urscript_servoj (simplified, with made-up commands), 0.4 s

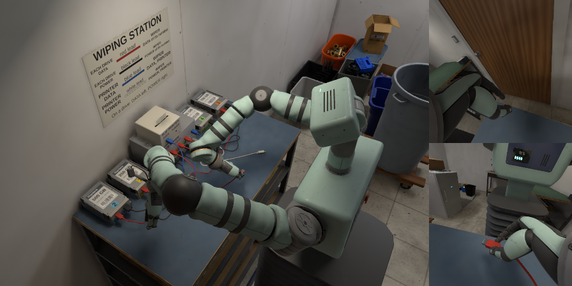R joints 103 17 -110 72 -78 118 44, 360 -58 80, -12 -55 -83, -98 22 0, 4, tips 13 27 104, 14 49 105, 5 37 53. L joints 124 58 -130 98 -111 117 -28, 458 347 192, 22 27 -94, 76 -65 -1, 8, tips 13 -25 105, 13 -54 105, 5 -36 63. Torso joints 287. Base. Camera -29 714 1132, 38 -59 -71, -84 -54 0
right: servoj([1.7901, 0.2995, -1.9255, 1.2630, -1.3551, 2.0605, 0.7761])
right: rq_move(243)
right: set_thumb([0.013, 0.027, 0.104])
right: set_index([0.014, 0.049, 0.105])
right: set_middle([0.005, 0.037, 0.053])
left: servoj([2.1558, 1.0116, -2.2763, 1.7103, -1.9402, 2.0410, -0.4904])
left: rq_move(231)
left: set_thumb([0.013, -0.025, 0.105])
left: set_index([0.013, -0.054, 0.105])
left: set_middle([0.005, -0.036, 0.063])
set_torso([0.287])
set_base([0.000, 0.000, 0.0000])

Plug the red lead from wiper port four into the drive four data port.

right: servoj([1.9753, 0.2718, -2.1156, 1.2635, -1.5733, 2.2149, 0.1893])
right: rq_move(255)
right: set_thumb([0.016, 0.054, 0.092])
right: set_index([0.019, 0.024, 0.092])
right: set_middle([0.005, 0.038, 0.053])
left: servoj([2.1552, 1.0100, -2.2757, 1.7087, -1.9398, 2.0412, -0.4908])
left: rq_move(230)
left: set_middle([0.005, -0.036, 0.062])
set_base([0.000, 0.000, 0.0002])
